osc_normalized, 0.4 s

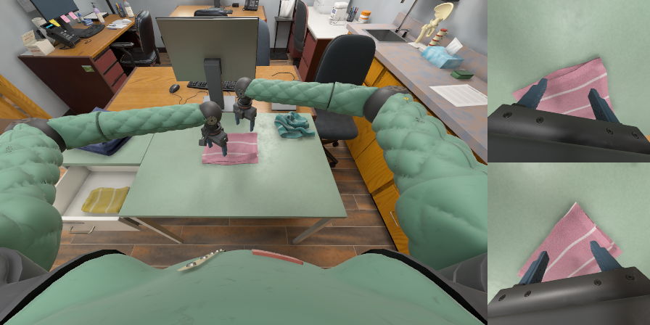R 800 -5 911, 0 0 -100, -58 -81 0, 80. L 635 125 911, 0 0 -100, 58 81 0, 80. Base. Head 0 54. Camera 138 2 1510, 57 0 -82, 0 -100 0

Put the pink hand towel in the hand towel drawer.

[0.088, 0.178, -0.059, 0.000, -0.003, 0.392, -0.45, 0.047, -0.138, -0.057, -0.002, -0.002, 0.399, -0.45, 0.000, 0.000, 0.000, 0.000, 0.000]
